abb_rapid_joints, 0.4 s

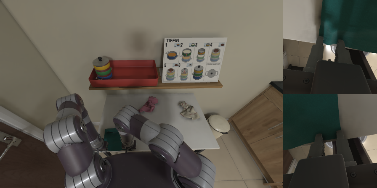R joints -56 56 26 98 1 0 54, 244 86 15, 0 0 -100, 1 -100 0, 26. L joints 27 42 52 107 0 -20 -26, 235 281 17, -1 0 -100, 2 -100 0, 25. Torso joints 760. Base. Head 0 48. Camera 21 2 884, 67 0 -74, 0 -100 0
T_ROB_R: MoveAbsJ [-56.1,56.1,25.7,98.4,1.0,-0.4,54.3], vmax, fine, tool0;
T_ROB_R: g_MoveTo 25.6;
T_ROB_L: MoveAbsJ [27.2,41.5,52.1,107.0,0.4,-20.1,-26.3], vmax, fine, tool0;
T_ROB_L: g_MoveTo 25.5;
Set_torso [759.5];
Set_base [0.0,0.0,0.0];
Set_head [-0.1,48.0];

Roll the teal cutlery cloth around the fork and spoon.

T_ROB_R: MoveAbsJ [-56.4,57.0,25.4,97.4,1.2,0.1,54.4], vmax, fine, tool0;
T_ROB_R: g_MoveTo 12.3;
T_ROB_L: MoveAbsJ [26.8,42.1,52.2,106.5,0.3,-20.2,-25.7], vmax, fine, tool0;
T_ROB_L: g_MoveTo 13.4;
